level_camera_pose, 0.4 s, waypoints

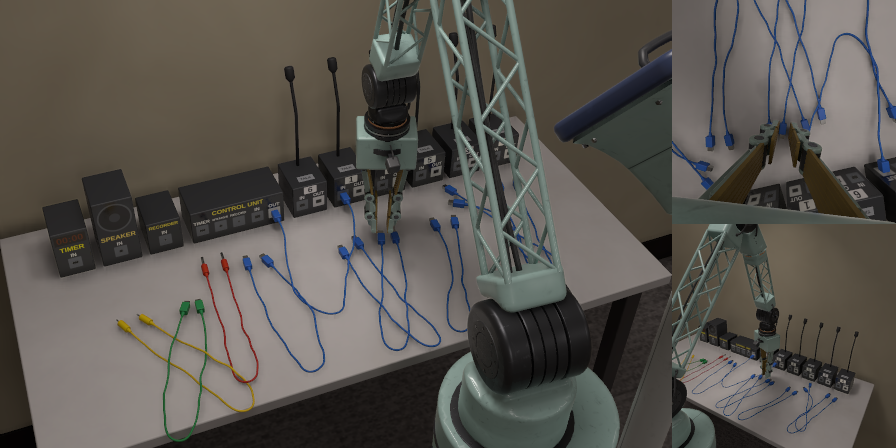R 102 1247 1457, 0 100 0, -100 0 0, 21. Base. Camera 1317, 0 65 76, 100 0 0
R526812614500600500400500500021 B500500500

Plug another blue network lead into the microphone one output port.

R526823613500600500400500500021
